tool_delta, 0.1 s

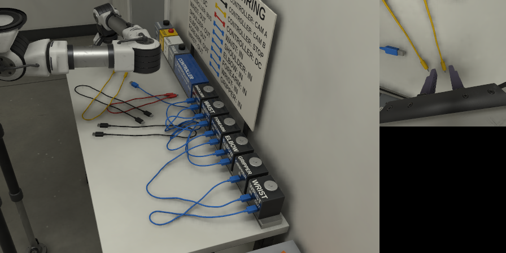R -248 848 1395, 5 98 20, -97 1 23, 30. Base. Camera 1696, 4 64 77, 100 -6 0

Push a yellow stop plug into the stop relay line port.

R500501525500500500500 B500500500
